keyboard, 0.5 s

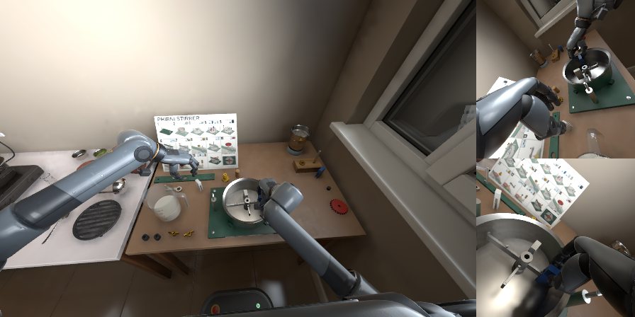R 104 606 357, -3 100 5, -18 -6 98, 10, tips 17 32 123, 25 58 125, 6 58 124, -13 42 57. L -202 493 387, 1 100 0, -87 1 -48, 34, tips 16 -21 124, 26 -72 125, 6 -72 125, -13 -41 66. Base. Head -4 46. Camera 698, 0 72 70, 100 0 0

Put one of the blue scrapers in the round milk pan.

R> f14 x10 thumb -1 -16 5 index 1 8 3 middle 0 8 3 ring 0 1 -1 L> x1
